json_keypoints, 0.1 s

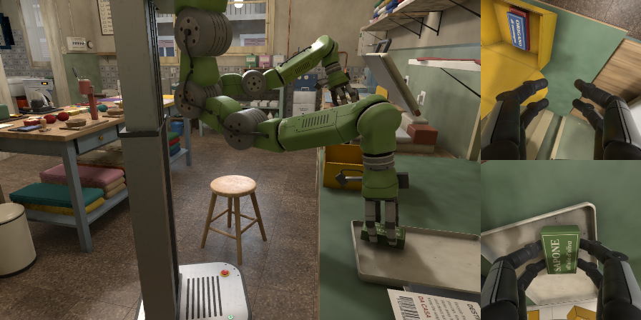R 450 -513 852, 16 -12 -98, 60 80 0, 46, tips 18 -31 146, 18 31 146, -18 32 147, -18 -30 147. L 631 68 1017, 29 -34 -89, 16 94 -31, 40, tips 19 28 147, 18 -28 147, -18 -28 147, -18 28 147. Base. Camera 61 -1040 1218, 13 94 -33, 99 -14 0
{"right": {"points": [430.2, -498.2, 969.1, 429.9, -539.3, 851.6, 469.5, -486.3, 851.5], "thumb": [18.3, -30.7, 146.4], "index": [18.4, 31.4, 146.4], "middle": [-18.4, 31.7, 146.6], "ring": [-18.4, -30.5, 146.5]}, "left": {"points": [596.2, 109.0, 1124.6, 635.7, 96.1, 1008.1, 626.4, 39.9, 1026.6], "thumb": [18.5, 27.9, 146.9], "index": [18.4, -28.0, 146.6], "middle": [-18.4, -27.6, 146.6], "ring": [-18.4, 27.9, 147.0]}, "base": [0.0, 0.0, 0.000]}

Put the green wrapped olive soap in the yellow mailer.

{"right": {"points": [429.3, -497.7, 988.0, 433.3, -532.8, 870.5, 464.0, -491.7, 870.4], "thumb": [18.3, -12.9, 141.3], "index": [18.4, 6.5, 139.2], "middle": [-18.4, 6.9, 139.4], "ring": [-18.4, -6.5, 139.3]}, "left": {"points": [595.9, 109.4, 1124.6, 635.5, 96.2, 1008.3, 626.2, 40.3, 1026.7], "index": [18.4, -28.1, 146.5], "middle": [-18.4, -27.8, 146.6], "ring": [-18.4, 27.8, 147.1]}, "base": [0.1, 0.0, 0.000]}
